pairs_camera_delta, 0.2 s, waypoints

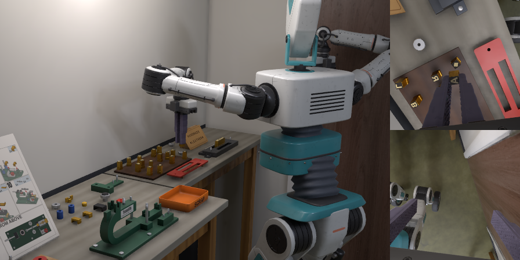R 518 -144 2252, -2 97 24, 82 -12 56, 128. L -56 40 2089, -3 97 24, 69 19 -69, 14. Base. Camera 632, 2 -97 -24

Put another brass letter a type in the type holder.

R: position x=+0 y=+0 z=+0 rotation rx=+0.0 ry=+0.0 rz=+0.0 | L: position x=+69 y=-17 z=+75 rotation rx=+0.1 ry=-4.4 rz=-1.1 grip=-14 | base forward=+0 left=+0 turn_left=+0.0
